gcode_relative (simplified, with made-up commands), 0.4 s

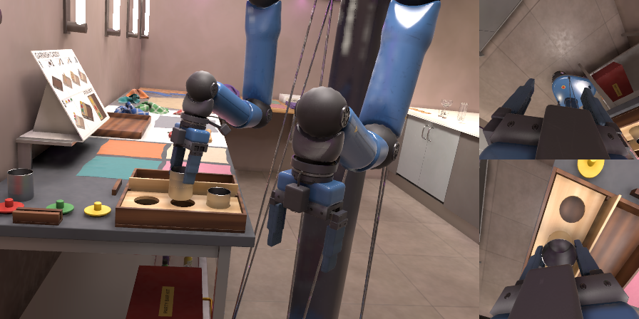R 377 -164 967, 17 -3 -99, -17 -98 0, 59. L 496 270 984, 0 0 -100, 0 -100 0, 94. Base. Camera 1032 581 1286, -73 -63 -26, -67 74 10

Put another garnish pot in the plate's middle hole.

T1 G91 G1 X-4.2 Y3.5 Z-6.9 A0.0 B0.0 C0.0 S53.3
